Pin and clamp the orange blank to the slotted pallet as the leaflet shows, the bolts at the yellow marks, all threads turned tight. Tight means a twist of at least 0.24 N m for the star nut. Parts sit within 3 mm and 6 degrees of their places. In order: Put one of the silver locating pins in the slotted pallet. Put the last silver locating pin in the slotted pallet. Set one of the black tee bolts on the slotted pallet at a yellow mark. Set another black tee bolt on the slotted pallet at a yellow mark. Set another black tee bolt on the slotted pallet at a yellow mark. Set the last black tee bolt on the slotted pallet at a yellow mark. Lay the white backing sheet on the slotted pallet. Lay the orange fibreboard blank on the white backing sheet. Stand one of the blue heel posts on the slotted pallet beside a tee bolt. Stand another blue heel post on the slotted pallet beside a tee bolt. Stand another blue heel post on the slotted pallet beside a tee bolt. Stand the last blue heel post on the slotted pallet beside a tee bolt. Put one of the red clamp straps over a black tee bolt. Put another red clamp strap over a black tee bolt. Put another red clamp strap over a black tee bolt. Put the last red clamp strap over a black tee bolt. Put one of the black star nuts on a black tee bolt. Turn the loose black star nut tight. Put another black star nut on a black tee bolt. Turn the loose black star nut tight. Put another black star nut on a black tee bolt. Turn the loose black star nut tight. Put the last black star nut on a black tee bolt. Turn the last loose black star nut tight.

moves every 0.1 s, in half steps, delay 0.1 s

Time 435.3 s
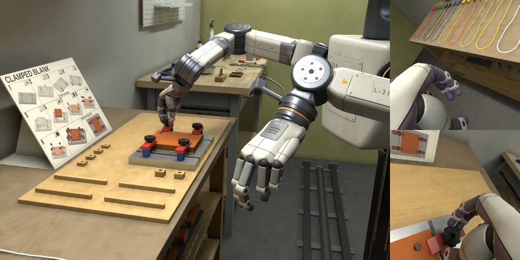C517 R479605610497600504451495587032t515523624i524569625m506570626r490543556l478542551e538540654 L530586422496600499572504569032t515477624i523430626m506430625r490460566l478461559e625551405

Rt500498500r500499504l500499504
Ri500501500r501497504l501497504
R500500500498474498500r500497504l501498505
R500502500498428498500r500500503
R502500502498392498500r500501504e578506581
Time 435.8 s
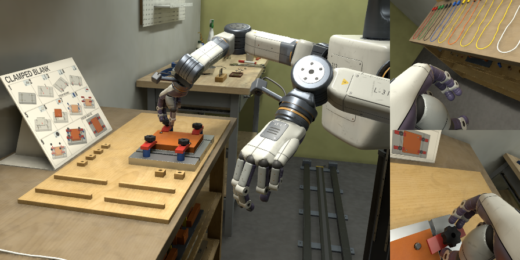C517 R479605610497600503441496580040t515520624i524574625m506574626r490540562l478539557e541541659 L529586422496600499572504569032t515477624i523430626m506430625r490460566l478461559e625551405

R505500503498376498500r500500502l500500502
R503498503498380500500r500500502
R502500502500392502500r500499501
R500498502500404502500
R500500502498414502500e542506524
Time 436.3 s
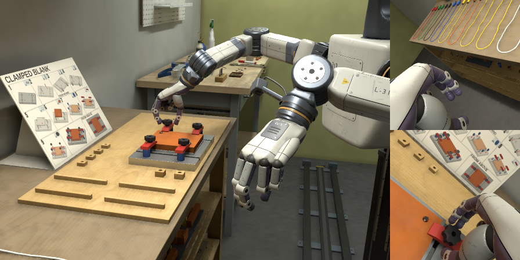C517 R480605610497600501400497495039t515520624i524574625m506574626r490540566l478539560e561545674 L530586422496600499572504569032t515477624i523430626m506430625r490460566l478461559e625550405

R497500503498420502500
R497500503498424502500
R498500502498426500500
R498500502498426500500
R498498502500424500500
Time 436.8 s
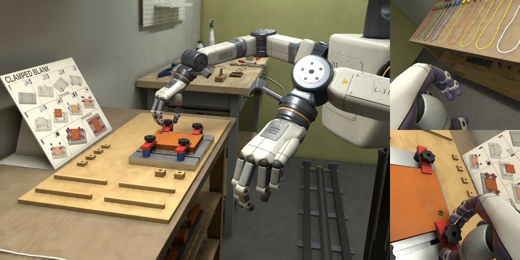C517 R480605611498600498426497433039t515520624i524574625m506574626r490540566l478539560e563546676 L530586422496600499572504569032t515477624i523430626m506430625r490460566l478461559e625550405

R498500502500420502500
R498500500500406500500e446520467
R498500500498394500500
R497500497498384500500
R497500497500376500500
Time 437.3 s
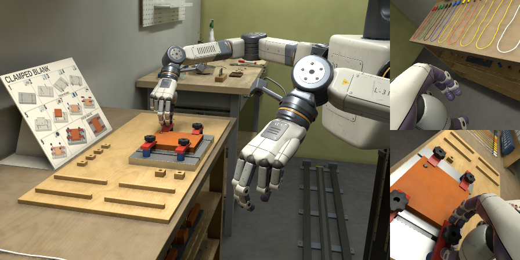C517 R479605611500600497496497400039t515520624i524574625m506574626r490540566l478539560e548549666 L530586422496600499572504569032t515477624i523430626m506430625r490460566l478461559e625551405

R498502498502374500500e404498400
R498500498502372498500
R498498498502374498500e424486391
R500500498502374498500
R498498498504374501500e456470414
